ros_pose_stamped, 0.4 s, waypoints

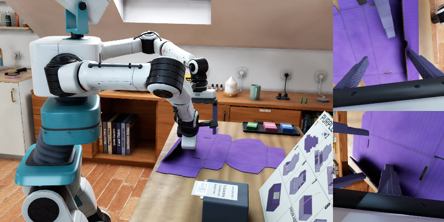R 487 -11 856, 27 69 -67, -21 -64 -74, 0. L 525 40 903, 6 -3 -100, -89 44 -7, 110. Base. Camera 177 -1194 1350, 16 95 -28, 99 -16 2
right_pose: {position: {x: 0.4870, y: -0.0106, z: 0.8559}, orientation: {x: -0.902, y: 0.154, z: -0.080, w: 0.396}}
right_gripper: {position: 0.0000}
left_pose: {position: {x: 0.5250, y: 0.0396, z: 0.9029}, orientation: {x: -0.528, y: 0.849, z: -0.028, w: 0.017}}
left_gripper: {position: 0.1101}
base: {forward: 0.0000, left: 0.0000, turn_left: 0.000}

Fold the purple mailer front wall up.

right_pose: {position: {x: 0.4781, y: -0.0109, z: 0.8345}, orientation: {x: -0.910, y: 0.156, z: -0.064, w: 0.378}}
left_pose: {position: {x: 0.4805, y: 0.0539, z: 0.9095}, orientation: {x: -0.528, y: 0.849, z: -0.019, w: 0.011}}
left_gripper: {position: 0.0701}
